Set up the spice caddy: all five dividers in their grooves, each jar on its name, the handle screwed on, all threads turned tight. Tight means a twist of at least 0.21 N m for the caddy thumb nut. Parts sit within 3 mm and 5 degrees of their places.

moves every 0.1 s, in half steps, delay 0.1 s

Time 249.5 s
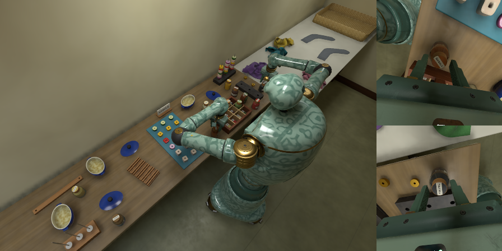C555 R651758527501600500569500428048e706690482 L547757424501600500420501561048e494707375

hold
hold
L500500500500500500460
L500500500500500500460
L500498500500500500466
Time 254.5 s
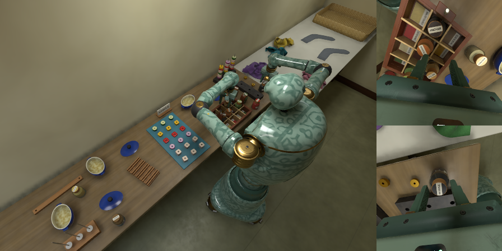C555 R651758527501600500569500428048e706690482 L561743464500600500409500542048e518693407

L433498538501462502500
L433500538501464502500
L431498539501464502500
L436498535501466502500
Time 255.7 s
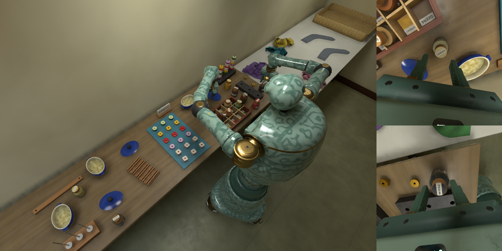C555 R651758527500600500569500428048e706690482 L536747477500600500400500495048e518693408

L499556493
L502532499
hold
L500500500
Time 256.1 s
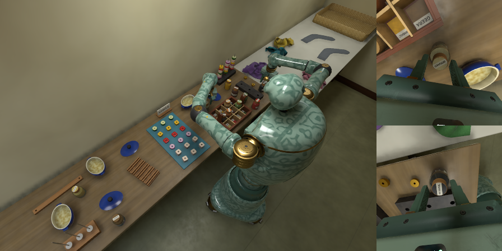C555 R651758527500600500569500428048e706690482 L535756476500600501400500495048e517700406

hold
L502500499500500500460
L502498499500500500460
L502498499500500500466
hold
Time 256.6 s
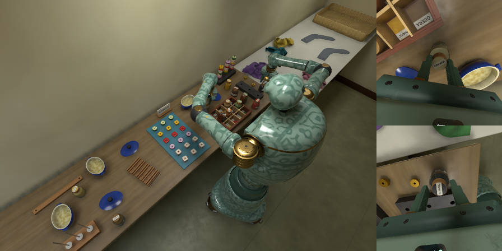C555 R651758527501600500569500428048e706690482 L535756476500600501400500495032e517700406

L499492498
L499462498
L500428500
L500404500
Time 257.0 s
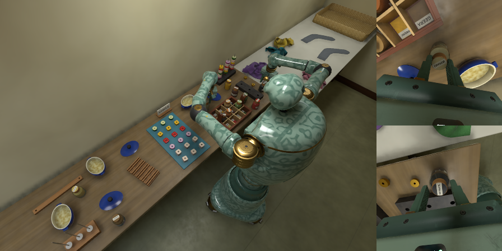C555 R651758527501600500569500428048e706690482 L535748476500600501400500496032e516696406

L503394498
L524400491
L549416481497504500500
L577450472497508500500
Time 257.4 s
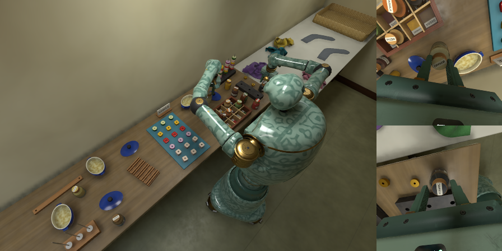C555 R651758527501600500569500428048e706690482 L539729475500600501400500496032e517685406

L596478467500508500500
L604494464500508500500
L605498462499510498500
L605498462499510498500
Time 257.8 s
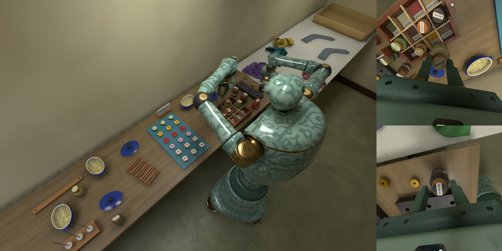C555 R651758527501600500569500428048e706690482 L560725468500600500400500503032e520678408

L607498464499510498500e540492522
L608500463499510498500e547494524
L601502463500508500500e545496521
L577516472500506500500e538506519
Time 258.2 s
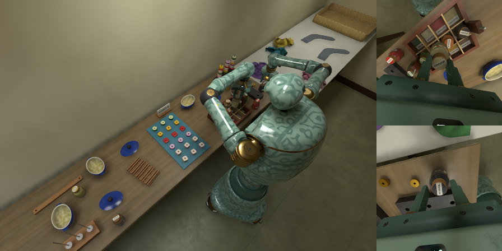C555 R651758527501600500569500428048e706690482 L583725460500600500401500510032e528676412

L549530481500504497500e524518514
L521522491e507514505
hold
L502498499
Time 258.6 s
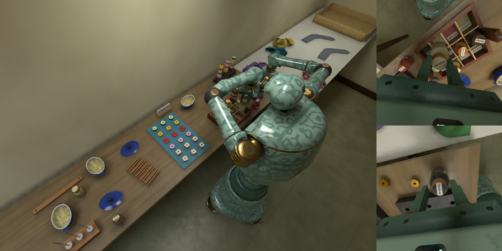C555 R651758527501600500569500428048e706690482 L592730457501600500401501512032e534678415

hold
L500498500
hold
L499510498
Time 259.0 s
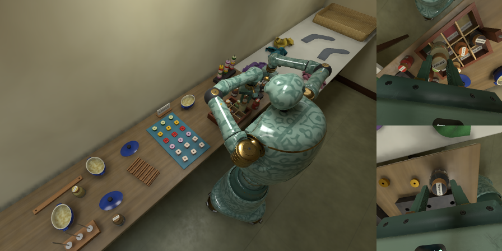C555 R651758527500600500569500428048e706690482 L593730457501600500401501512032e534678415

L500532500
L500550500
L500558500500502500500
L500560497
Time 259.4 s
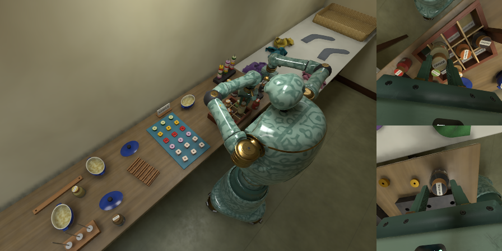C555 R651758527500600500569500428048e706690482 L592738458501600500401501512032e534682416

L500560497
L500554497
L502546499e502540499
L502532499
